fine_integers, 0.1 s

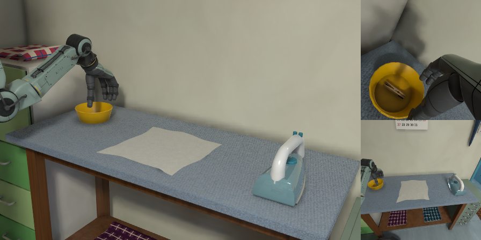R 571 -25 96, 0 0 -100, 99 10 0, 93, tips 19 0 150, 27 112 150, 5 113 150, -16 112 146. Camera -582 -1088 560, 81 48 -33, 52 -85 2
57104,-2492,9609,21024,23308,-45,9321,1928,-14,15005,2746,11181,15008,504,11253,14994,-1582,11184,14557

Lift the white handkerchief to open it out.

54967,-7221,9801,20198,24027,-43,8178,1934,204,14841,2746,10081,15008,504,10153,14994,-1582,10084,14557
